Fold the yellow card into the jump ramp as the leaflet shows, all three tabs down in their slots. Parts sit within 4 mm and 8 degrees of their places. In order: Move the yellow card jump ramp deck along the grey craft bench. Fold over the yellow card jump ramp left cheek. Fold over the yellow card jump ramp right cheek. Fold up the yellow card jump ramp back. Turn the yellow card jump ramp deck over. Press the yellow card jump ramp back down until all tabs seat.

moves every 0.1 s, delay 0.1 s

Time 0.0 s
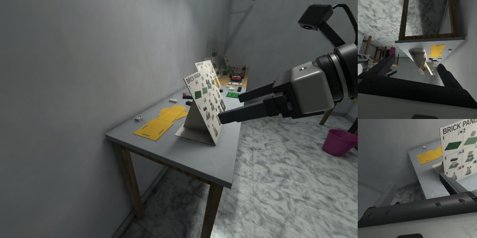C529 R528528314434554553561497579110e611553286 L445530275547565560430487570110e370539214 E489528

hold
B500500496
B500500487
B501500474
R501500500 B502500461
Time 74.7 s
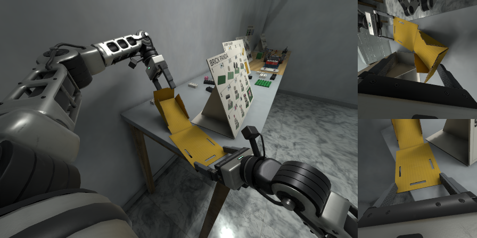C536 R525584316458556571586500551110e593583228 L490554373546579459458560568110e431522333 E538536

L508481489
L499504503
L489530519
L486546524500500500500
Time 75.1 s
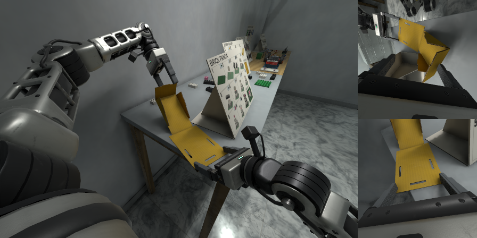C536 R525584316458556571586500551110e592583229 L490551372546579459458560568109e430521333 E538536

L488548519502500501500
L492542513502500502500
L495534509502500501500
L498520505
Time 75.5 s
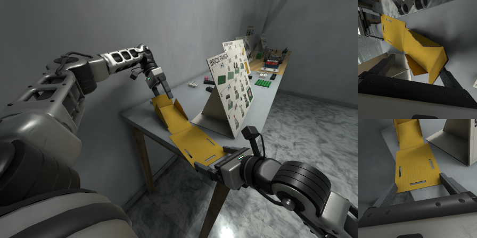C536 R525584316458556571586500551110e593583228 L486569379545580461457558569109e432527335 E538536

hold
L500502501
L500501501
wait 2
L506503493499500500500
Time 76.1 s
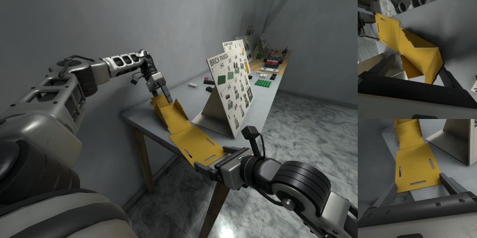C536 R525584316458556571586500551110e593583228 L486572379545581461457557570109e432529335 E538536

L511504485498500499500
L510492484498499498500
L507476488499498497500e489491495
L509464487500498496500
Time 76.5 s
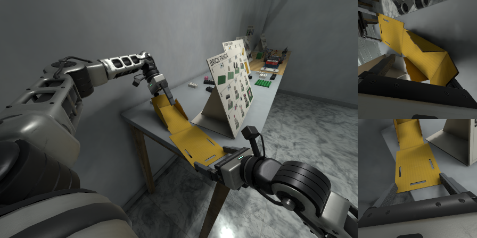C536 R525584316458556571586500551110e593583228 L489572375546579460457559569110e429529333 E538536

L511459483501497496500
L514459478503495494500
L517461474504493492500
L519466470505493492500
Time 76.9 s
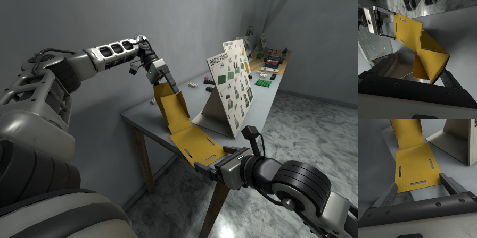C536 R525584316458556571586500551110e593583228 L493555367553577465458560568109e422525330 E538536

L521472467504493492500
L522483465503495494500
L523493463
L524501463
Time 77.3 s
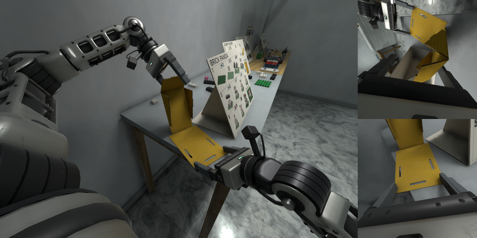C536 R525584316458556571586500551110e593583228 L502543353564573476458560568109e413526324 E538536

L524507464500500500500
L522513466503500501500
L520517468506500504500e504494502
L518520471510500507500e508489504
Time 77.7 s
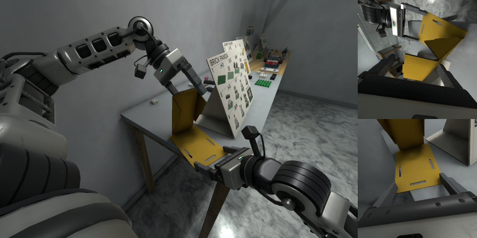C536 R525584316458556571586500551110e593583228 L512545338564574478457558569109e413526324 E538536

L517522474514501509500
L515525476516501510500
L514526479516500510500
L511525482516500510500
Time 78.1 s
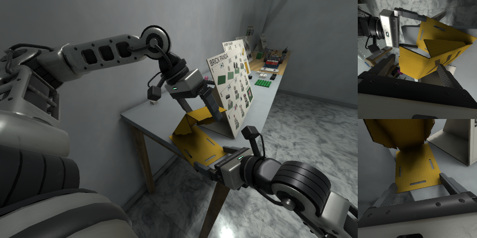C536 R525584316458556571586500551110e593583228 L519554326554584493451538579109e418521327 E538536

L509523486514500509500
L505514492509500505500
L502506498503500502500
hold
